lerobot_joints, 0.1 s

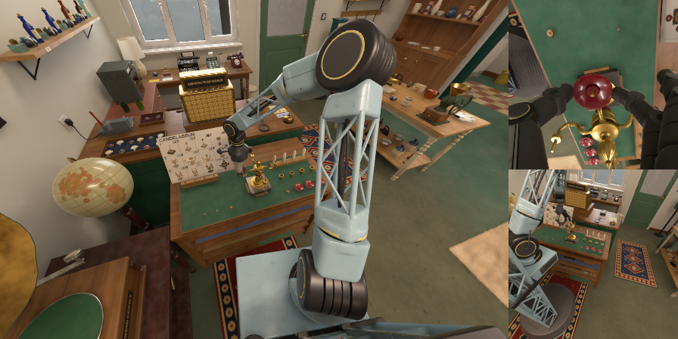R joints 16 35 44 113 -34 46 52, 628 182 218, 0 -1 -100, 100 -9 0, 52, tips 0 -39 176, 30 95 177, 0 36 178, -30 94 176. Torso joints 535. Base. Head -8 49. Camera 17 193 909, 65 -9 -75, -14 -99 0
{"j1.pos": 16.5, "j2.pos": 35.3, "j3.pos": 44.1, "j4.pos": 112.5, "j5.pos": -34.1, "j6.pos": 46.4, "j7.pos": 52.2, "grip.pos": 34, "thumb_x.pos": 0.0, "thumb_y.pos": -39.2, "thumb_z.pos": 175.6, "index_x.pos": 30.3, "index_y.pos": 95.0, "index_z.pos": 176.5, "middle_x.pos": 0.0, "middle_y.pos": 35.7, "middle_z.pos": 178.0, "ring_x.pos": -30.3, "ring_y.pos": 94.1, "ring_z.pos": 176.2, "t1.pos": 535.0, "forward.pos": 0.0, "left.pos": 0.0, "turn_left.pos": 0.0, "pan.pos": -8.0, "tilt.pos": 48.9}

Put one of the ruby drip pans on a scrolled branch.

{"j1.pos": 16.1, "j2.pos": 35.6, "j3.pos": 43.7, "j4.pos": 112.6, "j5.pos": -34.5, "j6.pos": 46.0, "j7.pos": 52.5, "grip.pos": 24, "thumb_x.pos": 0.0, "thumb_y.pos": -28.9, "thumb_z.pos": 173.7, "index_x.pos": 30.3, "index_y.pos": 95.2, "index_z.pos": 176.1, "middle_x.pos": 0.0, "middle_y.pos": 20.6, "middle_z.pos": 174.8, "ring_x.pos": -30.3, "ring_y.pos": 94.1, "ring_z.pos": 176.1, "t1.pos": 535.1, "forward.pos": 0.0, "left.pos": 0.0, "turn_left.pos": 0.0, "pan.pos": -8.1, "tilt.pos": 48.9}
